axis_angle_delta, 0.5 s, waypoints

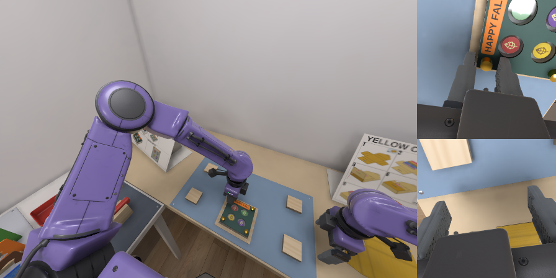R 387 -248 72, 0 0 -100, 100 -9 0, 94. L 430 52 39, 0 0 -100, -100 10 0, 27. Base. Camera 129 32 590, 71 29 -64, 38 -92 0

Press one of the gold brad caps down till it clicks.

right position: 0.0 0.0 0.0
left position: 0.0 0.0 1.3; rotation: -0.92 -0.39 -0.02 0.1
base: 0.0 0.0 0.0
